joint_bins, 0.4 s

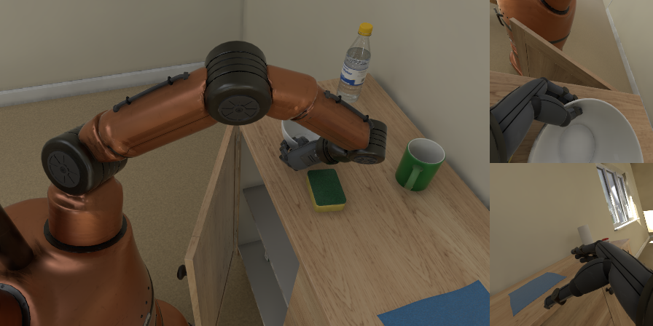R joints -12 41 -5 132 -17 -79 55, 518 1 968, 51 84 -19, 84 -44 33, 81, tips 13 -10 103, 18 89 104, 3 90 105, -11 90 102. L joints 5 45 -41 81 -20 87 -114, 301 495 898, -60 68 -43, 44 73 53, 0, tips 13 -34 103, 19 -42 104, 5 -45 104, -9 -44 101. Torso joints 23. Camera 502 -141 1548, -30 61 -74, 88 47 3

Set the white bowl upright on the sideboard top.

128 128 128 128 128 128 128 255 128 128 128 128 128 128 128 128 128 128 128 128 125 123 127 136 128 118 134 0 128 128 128 128 128 128 128 126 129 128 128 128 128
